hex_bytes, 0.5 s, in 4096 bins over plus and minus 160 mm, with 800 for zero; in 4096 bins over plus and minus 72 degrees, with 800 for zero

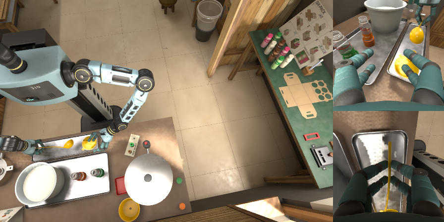R -787 1135 187, 0 100 8, -13 -8 99, 0, tips 18 -6 129, 19 10 129, -19 9 129, -19 -6 129. L -426 1082 197, -76 42 -50, -56 -1 83, 57, tips 19 37 131, 19 -37 131, -19 -37 131, -19 37 131. Base. Camera 1192, 0 93 36, 100 0 0

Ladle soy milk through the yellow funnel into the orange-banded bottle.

802B1748548A757B36FFF8008297E48007BD7CA8007B57BF8008387CC724ABE7187C99BF8127BA800800800800800800800800800800800800800800800
